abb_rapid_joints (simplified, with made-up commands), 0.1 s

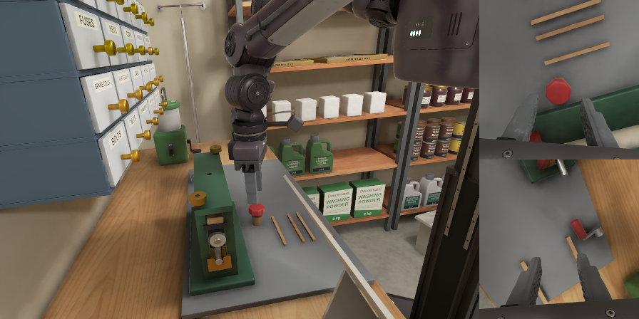R joints 119 48 -125 120 -61 -7 87, 492 -193 196, 34 3 -94, 89 -34 31, 39. L joints 96 6 -116 77 -68 12 139, 504 9 94, -2 1 -100, 38 93 0, 47. Torso joints 844. Base. Camera 596 495 371, -12 -92 -38, -99 16 -7
T_ROB_R: MoveAbsJ [119.3,47.9,-124.8,119.6,-60.8,-7.3,87.2], v10, fine, tool0;
T_ROB_R: g_MoveTo 39.2;
T_ROB_L: MoveAbsJ [95.5,5.8,-115.5,76.5,-67.9,11.9,139.5], v10, fine, tool0;
T_ROB_L: g_MoveTo 46.6;
Set_torso [843.7];
Set_base [0.0,0.0,0.0];

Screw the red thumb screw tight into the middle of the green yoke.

T_ROB_L: MoveAbsJ [93.2,5.1,-116.4,75.0,-66.5,10.5,138.9], v150, fine, tool0;
Set_base [0.0,-0.1,0.0];
